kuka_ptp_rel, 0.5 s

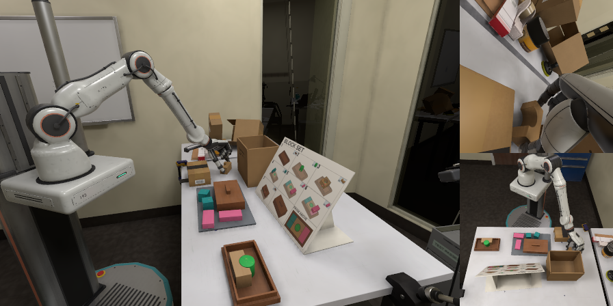R joints -65 55 94 9 -22 -34, 390 669 781, 46 11 -88, -4 99 10, 56, tips 21 13 177, 21 118 178, 9 61 96, -14 57 86, -30 57 77. Torso joints 578. Camera 836 -483 1295, -32 89 -34, 94 33 -4

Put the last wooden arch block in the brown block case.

PTP_REL {A1 0.91, A2 -4.16, A3 3.36, A4 -3.82, A5 0.81, A6 2.43}
GRIP(41.1)
SET_middle({middle_x 0.0, middle_y 0.3, middle_z -5.5})
SET_ring({ring_x -0.8, ring_y 1.1, ring_z -4.3})
SET_little({little_x -1.1, little_y 2.0, little_z -4.3})
